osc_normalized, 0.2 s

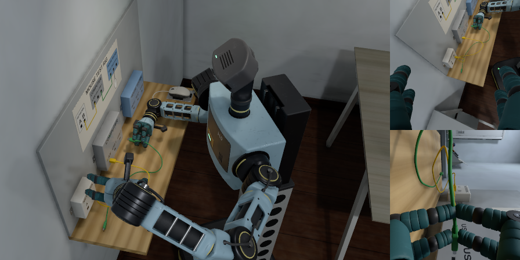R 342 -291 76, 55 83 0, -2 2 100, 0, tips 19 -5 107, 19 6 107, -19 9 109, -19 -9 109. L 474 228 509, 7 -73 -67, -94 17 -29, 112, tips 19 66 131, 19 -66 131, -19 -66 131, -19 66 131. Base. Camera 505 857 1338, -23 -66 -72, -95 31 3

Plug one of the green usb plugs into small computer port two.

[0.074, -0.041, -0.007, 0.000, 0.000, 0.000, 1.00, 0.000, 0.000, 0.000, 0.000, 0.000, 0.000, 0.000, 0.000, 0.000, 0.000, 0.000, 0.000, 0.000, 0.000, 0.000, 0.000, 0.000, 0.000, -1.00, 0.000, 0.000, 0.000, 0.000, 0.000, 0.000, 0.000, 0.000, 0.000, 0.000, 0.000, 0.000, 0.000, 0.000, 0.000]
